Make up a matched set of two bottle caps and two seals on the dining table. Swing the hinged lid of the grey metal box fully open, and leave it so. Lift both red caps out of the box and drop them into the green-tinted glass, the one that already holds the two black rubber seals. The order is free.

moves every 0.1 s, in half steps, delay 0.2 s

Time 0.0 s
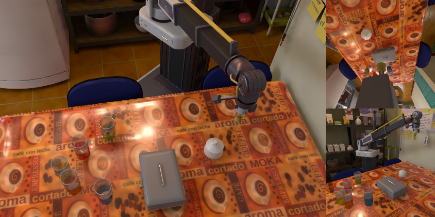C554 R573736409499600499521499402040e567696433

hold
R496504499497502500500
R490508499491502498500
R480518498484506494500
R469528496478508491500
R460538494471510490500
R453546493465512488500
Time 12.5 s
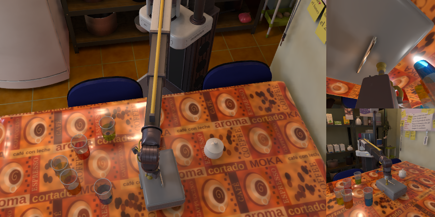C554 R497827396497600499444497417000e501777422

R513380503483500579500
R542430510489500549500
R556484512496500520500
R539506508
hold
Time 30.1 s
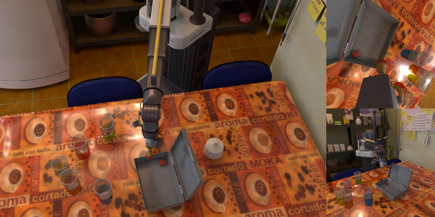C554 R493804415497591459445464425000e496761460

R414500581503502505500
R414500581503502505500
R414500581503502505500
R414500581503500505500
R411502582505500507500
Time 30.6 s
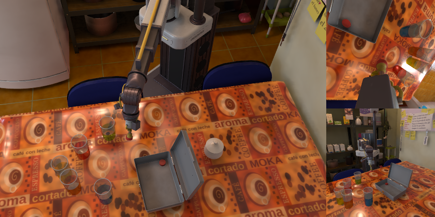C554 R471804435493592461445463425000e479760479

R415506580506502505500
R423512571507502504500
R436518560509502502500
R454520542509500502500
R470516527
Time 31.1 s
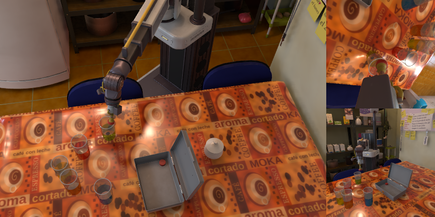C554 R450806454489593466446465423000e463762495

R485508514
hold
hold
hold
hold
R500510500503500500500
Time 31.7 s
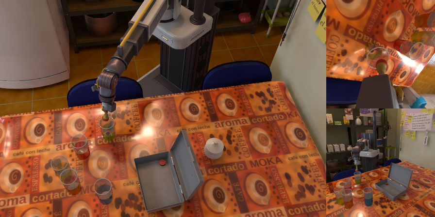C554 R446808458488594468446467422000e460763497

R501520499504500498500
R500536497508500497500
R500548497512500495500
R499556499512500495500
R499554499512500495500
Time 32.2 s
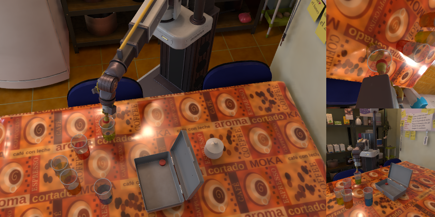C554 R446813458490595472446471421000e460766495

R499542499511500497500
R500530497508500497500
R500516500
hold
hold
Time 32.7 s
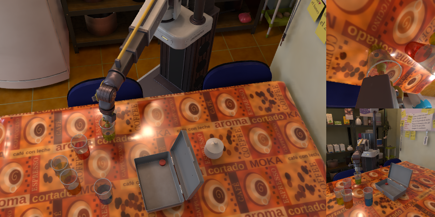C554 R446824457493598480445480419000e458775490

hold
R501486501497500500530
R501470501496500502500
R503444503490500502500
R508426500487500502500
R530418487485500502500
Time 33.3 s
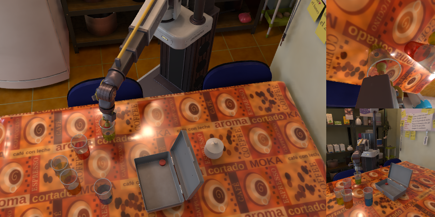C554 R446821457493597478445478419040e459771492

R558428471483500504500
R582454456482500502500
R595480448484500499500
R602498443490498496500
R604502440494498495500
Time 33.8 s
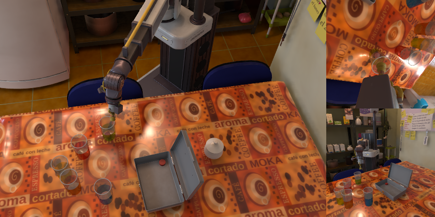C554 R459804451491593465446466423040e472760491

R604500440495498493500
R603500442497500492500
R602502443498500493500
R602506443498498493500
R599522446501498493500
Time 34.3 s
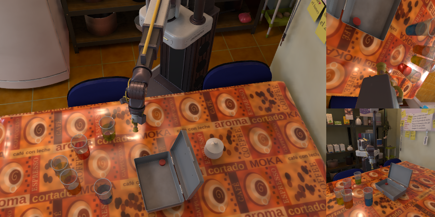C554 R486804436495592461445465425040e493761479

R591542449504498493500
R570570461512498489500
R549594472523496486500
R525600484530496484500
R511594494534496482500
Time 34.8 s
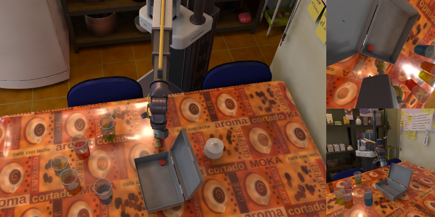C554 R507813425501593464444471423040e506767467

R503578500533496484500
R500560500529498486500
R500542500522498487500
R500526500515498492500
R499516501
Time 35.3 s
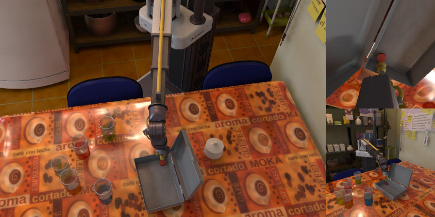C554 R510835423515598490444500417040e503784452

R499510501
hold
hold
R500500500
hold
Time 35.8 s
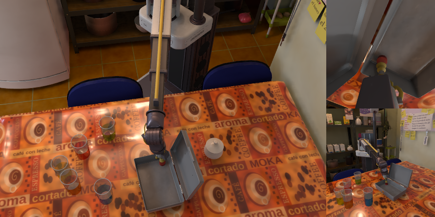C554 R510839423518598497445508417040e502788449

hold
R500508500501500499460
R501516499
R501518499
R500512500
R499510501
R500508500
R500506500
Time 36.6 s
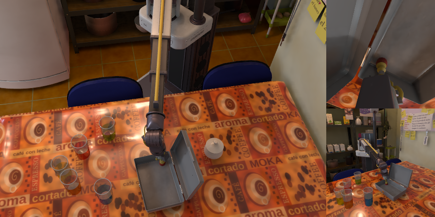C554 R510842423519598497445508417000e502791449

hold
hold
R500494500495500503500
R499482501489502506500
R499462501481502510500
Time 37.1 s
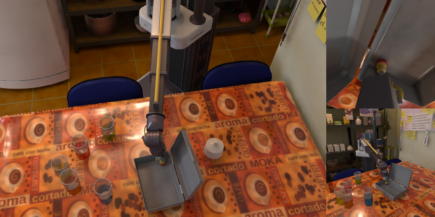C554 R510843423519598497445508417000e502791449

R499446501474502514500
R500428500467504516500
R499412501466504518500
R490398505467504516500
R479390511472502513500
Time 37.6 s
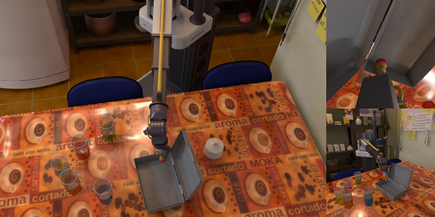C554 R510833423509597479444488418000e506783458

R457400524482502508500
R434418535491502508500
R412448548498502506500
R401474554500500506500
R396488557502500507500
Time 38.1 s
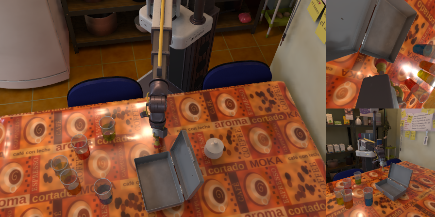C554 R502808427499592460444466424000e503763472

R394496559502502507500
R394500559503502508500
R394500559503502508500
R394502559505502507500
R398506557506502505500
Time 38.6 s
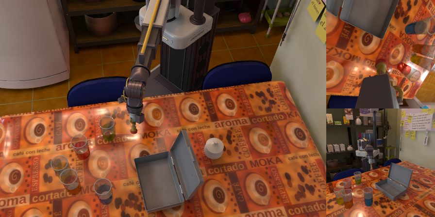C554 R473804443493592461446464424000e479760487

R407512551507502504500
R420518544509502502500
R442518532509500502500
R463516521
R482508508
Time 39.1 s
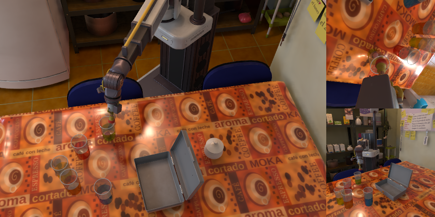C554 R450807456489594467446467423000e462762496

hold
R500500500
hold
hold
R500510500503500500500
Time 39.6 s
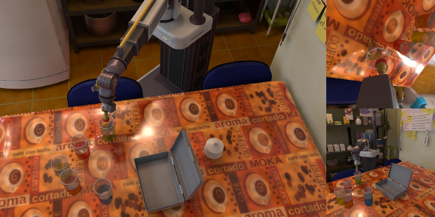C554 R446808458489594468446467422000e460763497

R499520499504500498500
R499536499508502497500
R499548499511500497500
R499554499512500495500
R499554499512500495500
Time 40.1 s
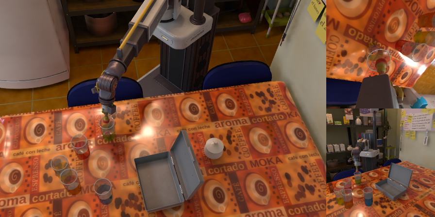C554 R446814457490595472445471421000e459768494

R499544499511500497500
R501530499507500498500
R500516500
hold
hold
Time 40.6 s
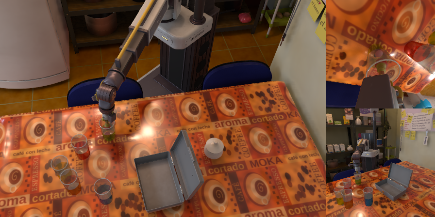C554 R446824457493598480445479419000e458775490

hold
R501486501497500500530
R501470501495500503500
R502444504489500503500
R502424504485500505500
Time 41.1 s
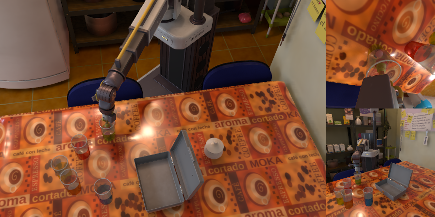C554 R446822457492597478445478420000e458773491

R504404514485500505500
R508394524486500506500
R513402533489500503500
R513416536492500503500
R510440531
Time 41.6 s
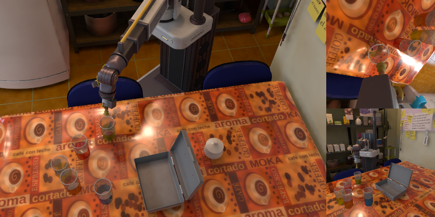C554 R448799462488594467446466423040e462755501

R507460522496500502500
R503480511
hold
hold
hold
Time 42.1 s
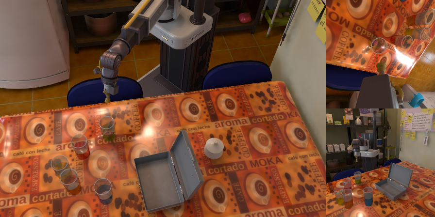C554 R449789467487592464447463424040e464748507

hold
hold
hold
hold
hold
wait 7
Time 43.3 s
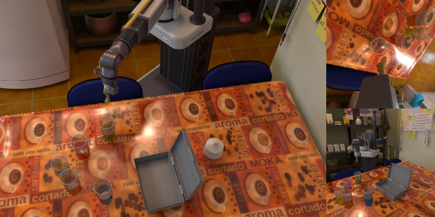C554 R449790466487592464447463424040e464748507

hold
hold
hold
hold
hold
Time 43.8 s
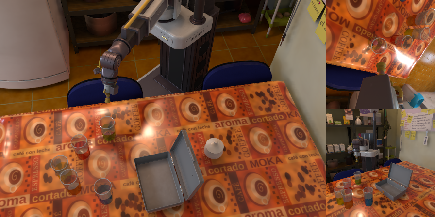C554 R449790466487592464447463424040e464748507

done
